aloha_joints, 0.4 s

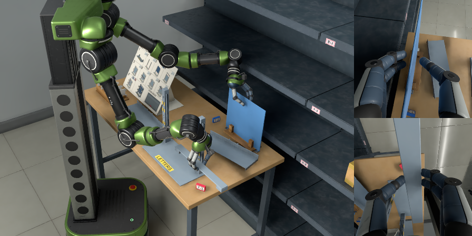R joints 38 18 107 35 -106 127, 495 -471 200, -5 -3 -100, -86 -51 6, 28, tips 0 -22 145, 12 22 146, -12 22 146. L joints -10 51 47 52 -98 36, 774 -46 242, 44 -51 -74, -81 -58 -8, 26, tips 0 22 146, 12 -21 146, -12 -21 147. Torso joints 617. Base. Camera 311 -1875 1421, 5 82 -57, 100 -6 0
[-0.169, 0.895, 0.820, 0.910, -1.717, 0.622, 0.21, 0.000, 0.022, 0.146, 0.012, -0.021, 0.146, -0.012, -0.021, 0.147, 0.656, 0.318, 1.861, 0.618, -1.850, 2.221, 0.22, 0.000, -0.022, 0.145, 0.012, 0.022, 0.146, -0.012, 0.022, 0.146, 0.617, 0.000, 0.000, 0.000]

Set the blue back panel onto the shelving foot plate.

[-0.169, 0.894, 0.821, 0.910, -1.717, 0.622, 0.11, 0.000, 0.016, 0.146, 0.012, -0.016, 0.146, -0.012, -0.016, 0.147, 0.656, 0.319, 1.862, 0.618, -1.851, 2.222, 0.10, 0.000, 0.005, 0.134, 0.012, -0.001, 0.137, -0.012, -0.001, 0.136, 0.617, 0.000, 0.000, 0.000]
